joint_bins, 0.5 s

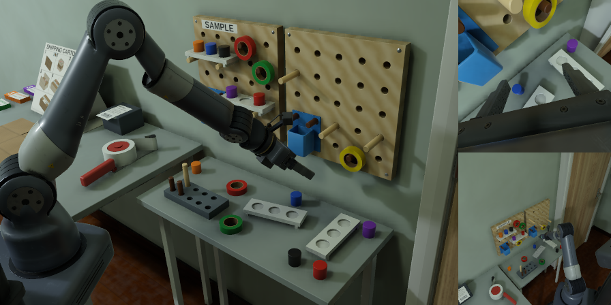R joints 58 45 88 46 1 135, 392 -526 187, 39 -61 -69, -85 -53 -1, 87. Torso joints 501. Camera -618 -588 793, 85 20 -48, 19 -98 -8

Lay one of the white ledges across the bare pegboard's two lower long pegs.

118 163 120 180 54 135 217 128
